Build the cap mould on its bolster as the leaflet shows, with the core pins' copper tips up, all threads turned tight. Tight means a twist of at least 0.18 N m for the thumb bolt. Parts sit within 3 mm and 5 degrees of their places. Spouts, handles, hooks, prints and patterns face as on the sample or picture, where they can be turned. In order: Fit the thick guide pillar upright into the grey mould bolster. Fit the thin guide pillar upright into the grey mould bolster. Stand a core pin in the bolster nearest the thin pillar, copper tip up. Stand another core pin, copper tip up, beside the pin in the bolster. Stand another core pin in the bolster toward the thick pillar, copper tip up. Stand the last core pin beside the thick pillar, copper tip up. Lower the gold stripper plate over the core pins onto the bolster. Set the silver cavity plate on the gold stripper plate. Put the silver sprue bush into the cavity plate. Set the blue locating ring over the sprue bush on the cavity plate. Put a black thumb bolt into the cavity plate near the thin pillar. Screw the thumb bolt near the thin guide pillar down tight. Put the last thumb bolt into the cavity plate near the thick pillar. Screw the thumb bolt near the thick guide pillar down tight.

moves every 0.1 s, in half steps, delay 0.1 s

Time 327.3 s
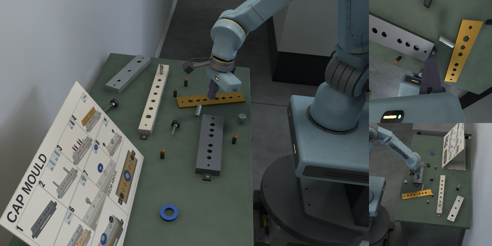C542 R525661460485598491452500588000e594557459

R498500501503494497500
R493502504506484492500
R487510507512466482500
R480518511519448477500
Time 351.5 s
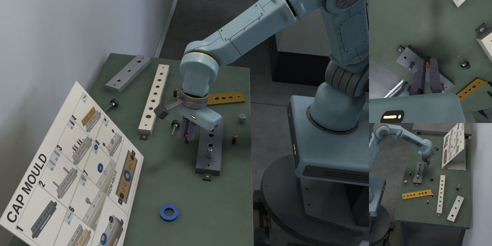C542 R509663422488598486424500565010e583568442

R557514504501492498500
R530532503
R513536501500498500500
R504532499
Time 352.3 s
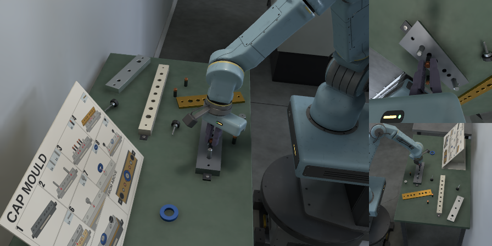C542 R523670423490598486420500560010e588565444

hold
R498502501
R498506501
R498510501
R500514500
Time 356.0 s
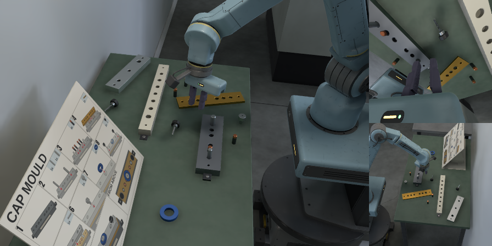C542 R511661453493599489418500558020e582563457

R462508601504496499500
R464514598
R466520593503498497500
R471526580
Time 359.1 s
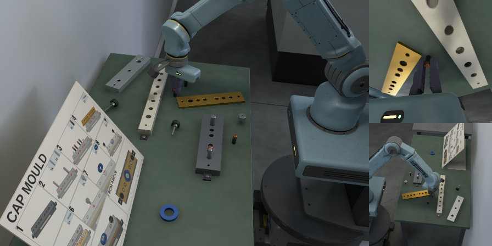C542 R499678489496600493416501554010e560575470

R500492500
R501484498
R507472486
R512464468500498500500
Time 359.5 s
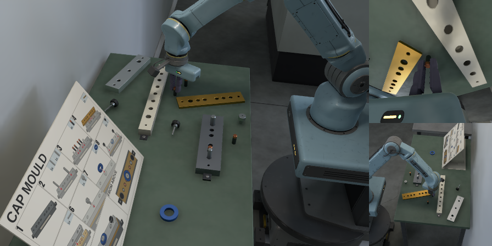C542 R499676489496600493416501554010e561575470

R523464446500496500500
R531468428500496500500
R536474414500496500500
R538480409500496500500
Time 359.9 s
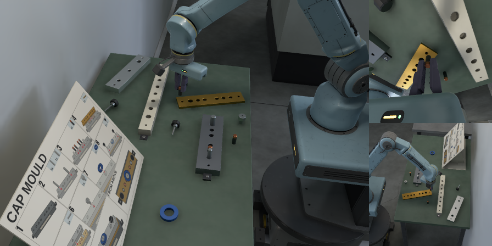C542 R503669478496600492415500552010e569569465

R540486407500494500500
R540490407499494498500
R538494407499496498500
R538498407500496500500
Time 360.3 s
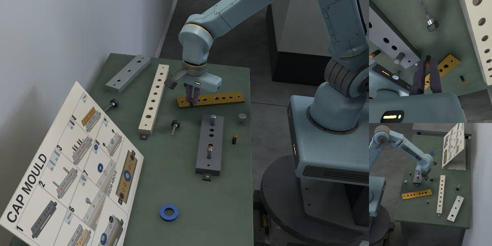C542 R511665458496600492413500549010e579565457

R540502407500494500500
R536508414500494500500
R530514426
R524518442500498500500
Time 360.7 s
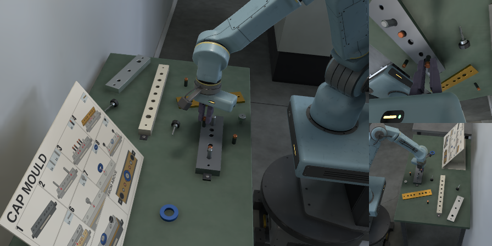C542 R519666438496600492411500546010e585564449

R515518463
R508514481
R503506495498498501500
hold
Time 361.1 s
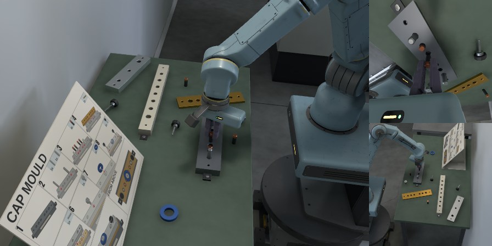C542 R523669429496600493411500545010e586565444

hold
hold
R500502500
R498506499
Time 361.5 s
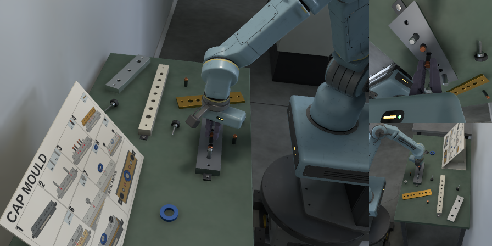C542 R523670429496600492410500544010e586565445

R498512499
R500516500502500499500
R500520500
R500522500
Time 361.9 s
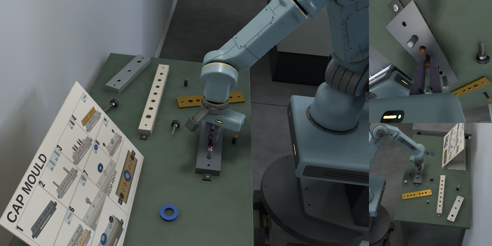C542 R523672429497600493410500544010e585566444

R500526500
R500532500
R500530500
R500528500
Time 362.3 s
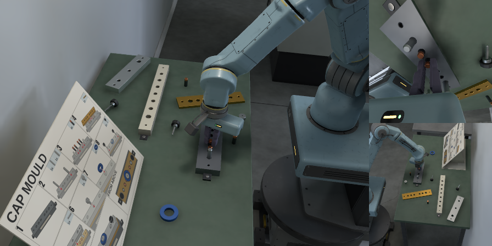C542 R523676429496600492410500544010e583568443

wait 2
R500516500
R500512500
R500506500
R500500500
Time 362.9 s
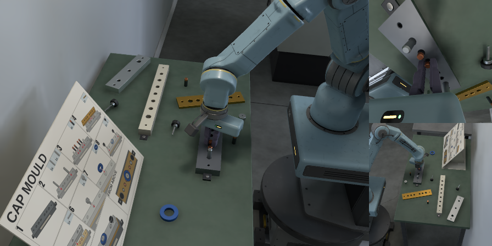C542 R523676429496600492410500544010e582568443

hold
R500500500500500500510
hold
hold
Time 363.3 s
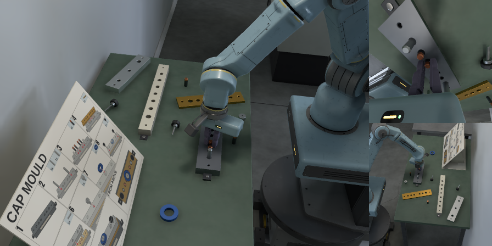C542 R523676429496600492410500544015e583568443

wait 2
R500496500
R498488501
R495472505
R494460516500502500500
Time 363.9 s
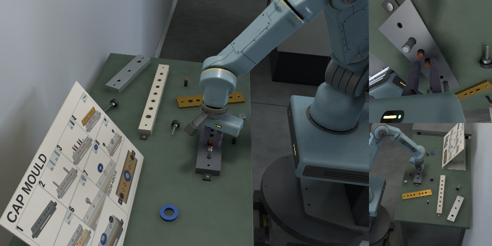C542 R523675429496600492410500544020e583568443

R492454539498506501500
R486456564498510501500
R481466586498514501500
R480476598498516501500
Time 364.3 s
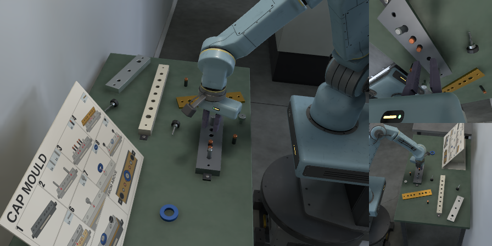C542 R521666437496600491412500548020e586563449

R477484609497518503500
R477490609497518503500
R479494609498518501500
R479498609498518501500
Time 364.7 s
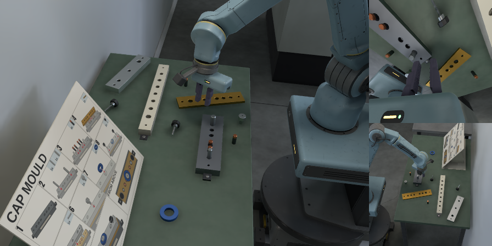C542 R516662460493599490419500559020e584561459

R477504609499516502500
R477506609499516502500
R478510607497518503500
R479516601497516503500
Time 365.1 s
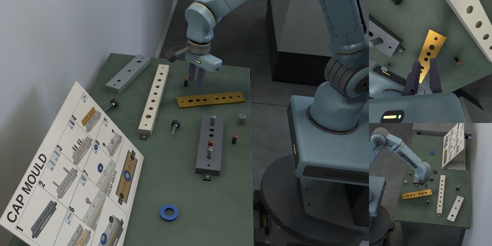C542 R512662484491599489427501569020e579562468

R481524587499514502500
R486528566501510502500
R490522542501506502500
R495516522
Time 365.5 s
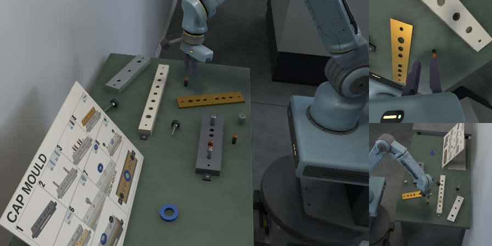C542 R508667502488599489435501576020e571566476

R500508506500502500500
hold
R500500500
hold
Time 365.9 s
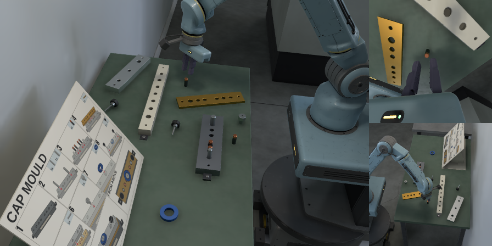C542 R507669505488599489436501577020e569568478

R500502500
R499508498
R499516498
R499524498501500502500
R498532499
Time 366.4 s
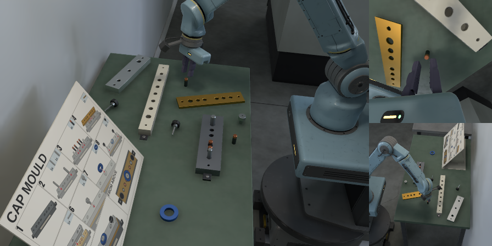C542 R507671505487599489436500577020e568568478

R499532498
R501526498
R501514496
R499508498
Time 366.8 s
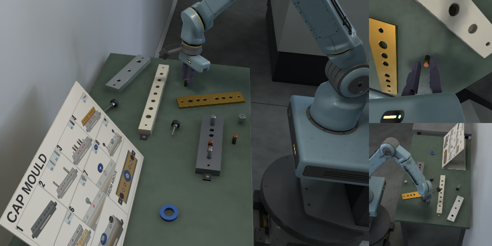C542 R507677505487599489436500577020e565571478

hold
R502500499
R502500499500498500480
R500500500
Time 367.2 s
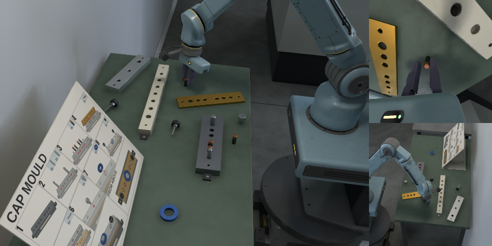C542 R507678504487599489436500577020e565571478

hold
hold
hold
hold
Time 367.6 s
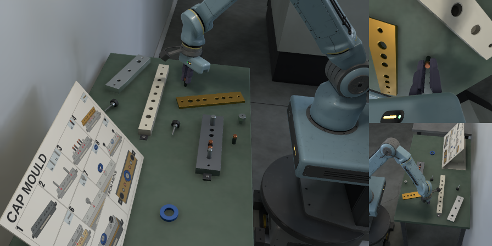C542 R507678504487599489436500576010e564571478

hold
hold
R500492500
R501482498
R503466489
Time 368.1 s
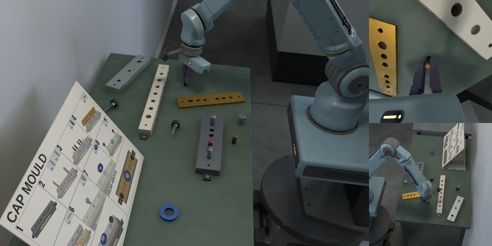C542 R507677504487599489436500576010e565571478

R505454478
R512446458
R517446438500498500500
R521452420
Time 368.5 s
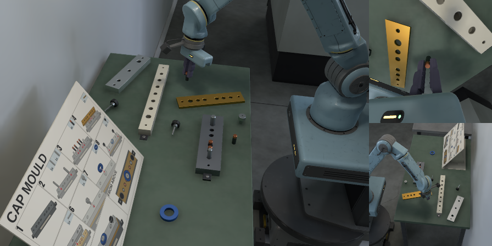C542 R509668499487599489436500577010e571566475

R523462413500498500500
R525472407
R527478404500498500500
R527486404500496500500
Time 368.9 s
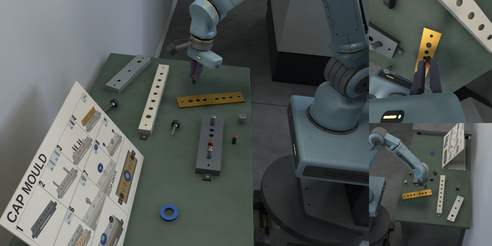C542 R513660481486598489434499576010e583560467

R526492402
R526500402499498498500
R525508405
R524520411500496500500
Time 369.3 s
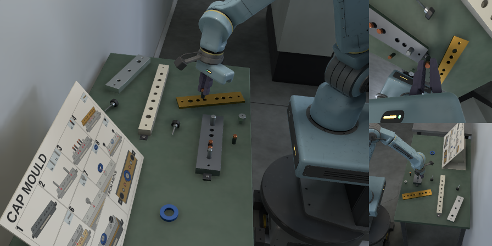C542 R519658460487599489433500574010e591558459

R522532420
R517542438
R511544456
R507534478
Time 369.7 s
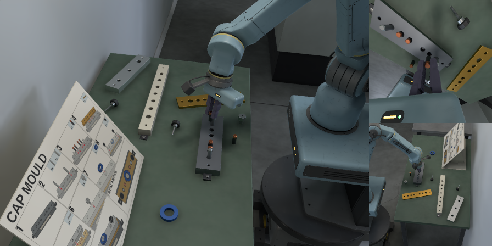C542 R523664442487599489432499573010e592560451

R504522491
R499510498498498501500
hold
R500500500
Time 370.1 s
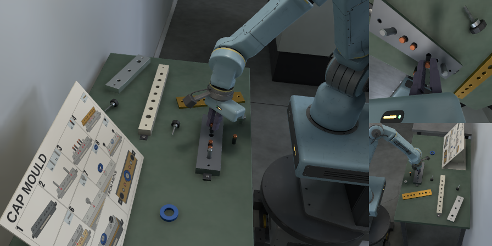C542 R524670439487598488431500573010e589562449

hold
hold
R501502502
R501506502
R500512500502500499500
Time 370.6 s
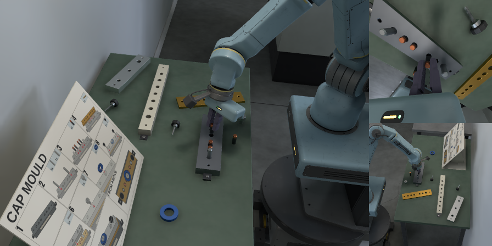C542 R524670439487598488431500572010e589562449

R500516500
R500520500
R500522500e484506502
R500524500
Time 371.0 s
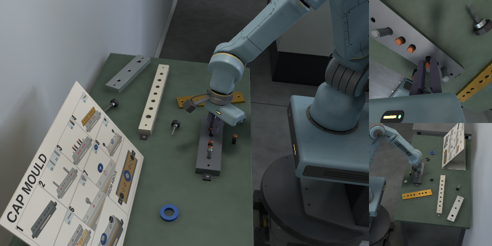C542 R524673439487599489431499572010e587563448

R500530500
R500532500
R500528500
hold
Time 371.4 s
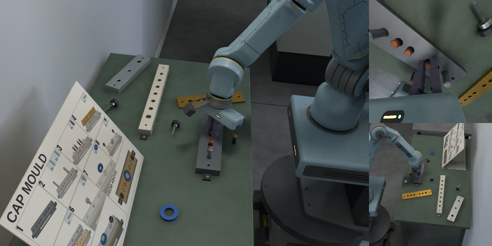C542 R524676439487598488431500572010e584564448

hold
R500516500
R500510500
R500506500
R500502500
R500500500
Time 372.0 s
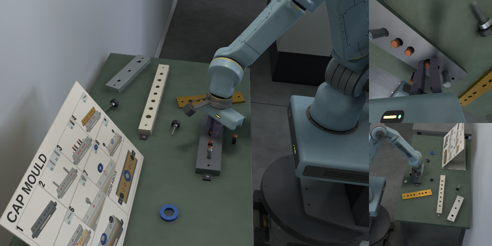C542 R524676439487598488431500572010e585564448

R500500500500500500510
hold
hold
hold
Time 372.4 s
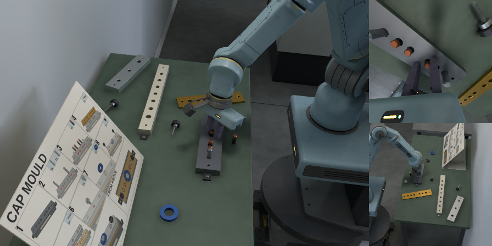C542 R524676439487598488431499572020e585564448

hold
R500496500
R501490502
R505478503501498498500
R513468501503494497500
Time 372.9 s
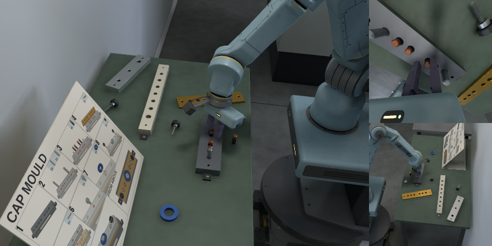C542 R524675439487599489431500572020e585564449

R531466498507488494500
R547472498512480489500
R557486496513476488500
R555498496513476488500
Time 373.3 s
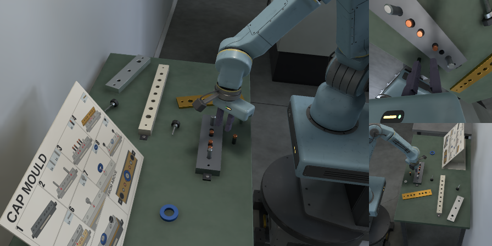C542 R532668439494600494423500564020e592560449

R543502497510482491500
R524504498507490494500
R510504499
hold
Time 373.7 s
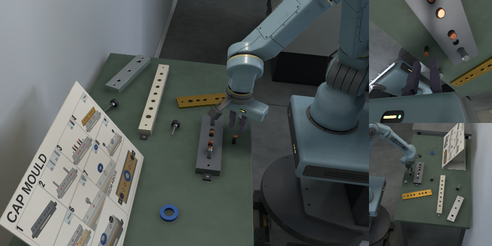C542 R540669438500600500416500555020e596559448

R500500500
hold
R500502500
R500508500
R499514498
R499524498
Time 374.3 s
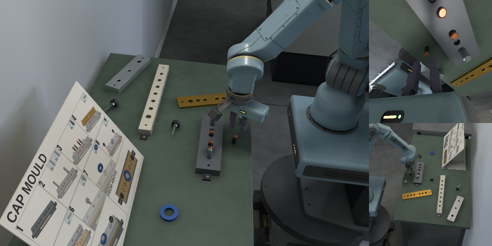C542 R540670438500600500416500555020e596559448

R499532498
R501532498
R503526497
R502516499
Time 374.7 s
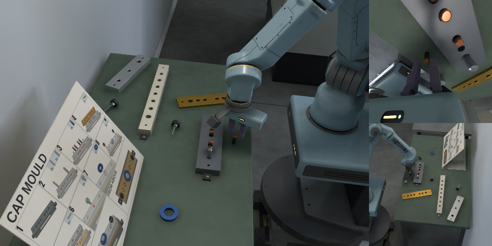C542 R540676438500600500416500555020e592562445

R502508499
hold
hold
R499500498500500500480
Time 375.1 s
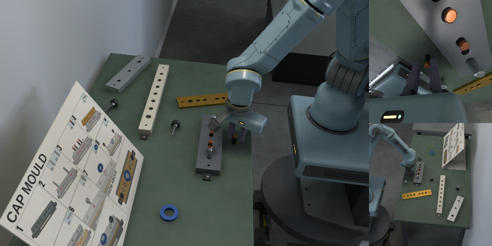C542 R540678438500600500416500555020e591563444

hold
hold
hold
hold
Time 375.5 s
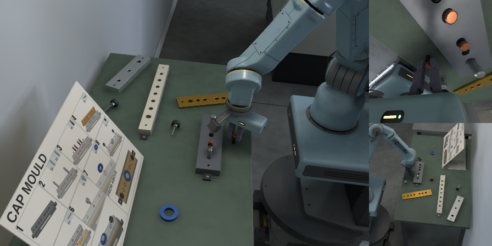C542 R540678437500600500416500555011e591563444

hold
hold
hold
R500492500
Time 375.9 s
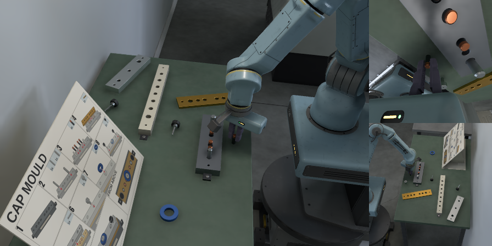C542 R540678437500600500416500555010e591563444

R499482502500498500500
R487468507500496500500
R472458511500494500500
R452458521500492500500
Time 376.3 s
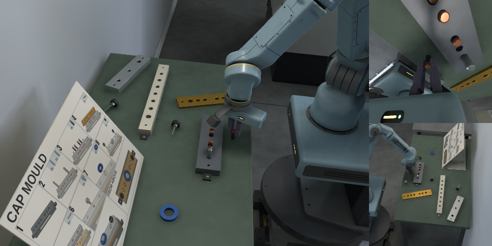C542 R539673438500600500415500553010e593561446

R439466526501488502500
R444486523500488500500
R459502517500492500500
R476512510
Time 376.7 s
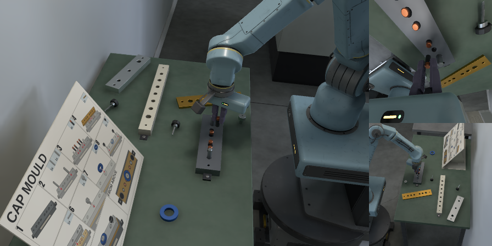C542 R527667443500600500411500546010e589562449

R493514504501498502500
R498508501
hold
hold
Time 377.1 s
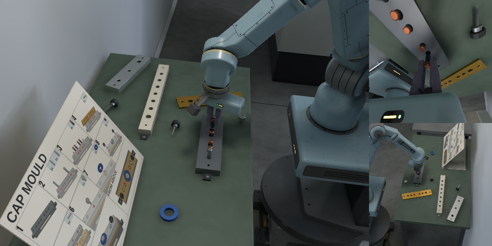C542 R525669444499600500411499545010e586563448

hold
R502504499499500498500
R502508499
R500512500
R500516500
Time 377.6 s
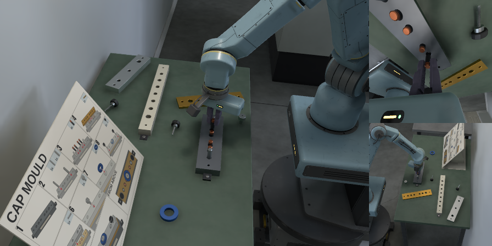C542 R525671444500600500411500545010e585564448

R500520500
R500522500
R500526500
R500532500
